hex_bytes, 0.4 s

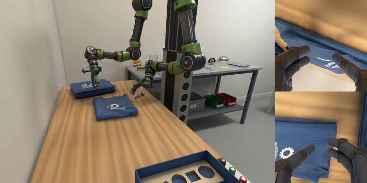R -292 357 1055, 2 100 -5, -48 5 88, 22, tips 0 -20 145, 12 20 147, -12 19 147. L -20 413 1032, -66 74 -10, 42 26 -87, 41, tips 0 30 145, 12 -29 146, -12 -29 146. Base. Camera 1284, 0 35 94, 100 0 0

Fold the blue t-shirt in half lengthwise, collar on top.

800800800800800800D3D80080080080080080080080080081579E82077681F587AB1800800800800800800800800800800800800
